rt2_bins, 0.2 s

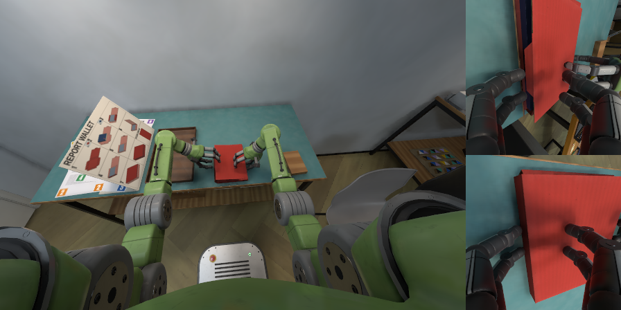R 532 -94 30, -1 44 -90, -1 90 44, 58, tips 18 -37 147, 18 37 146, -18 37 147, -18 -37 147. L 543 52 69, 1 -71 -71, 1 -71 71, 50, tips 18 33 147, 18 -33 146, -18 -32 146, -18 32 147. Base. Head -5 55. Camera 105 -6 740, 57 -5 -82, -9 -100 0

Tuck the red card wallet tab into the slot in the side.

0 128 128 128 128 128 128 134 128 128 128 128 128 128 128 128 128 128 128 128 128 128 127 128 129 129 153 128 128 128 128 128 128 128 128 128 128 128 128 128 128 128 128 128
